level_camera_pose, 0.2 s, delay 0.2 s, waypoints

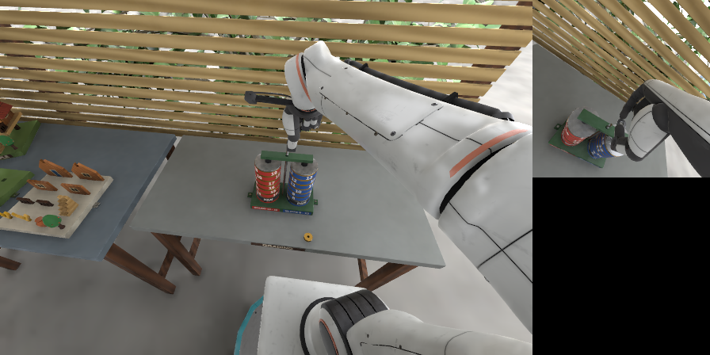R 77 420 484, 0 100 0, 15 0 99, 8, tips 24 46 155, 25 85 157, 9 64 89, -14 62 79, -31 59 72. Base. Camera 736, 0 77 63, 100 0 0
R519605371500600500515500599008t500500500i500500500m500500500r500500500l500500500 B500500500

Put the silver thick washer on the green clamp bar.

R520609373499600500515500599000t501508497i501493497l501499500 B500501500
